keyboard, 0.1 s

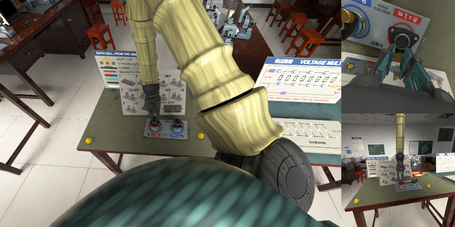R -96 749 542, 0 100 -1, -100 0 6, 23. Base. Head -38 54. Camera 833, 0 81 59, 100 0 0

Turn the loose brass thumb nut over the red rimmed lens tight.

> d1 s5
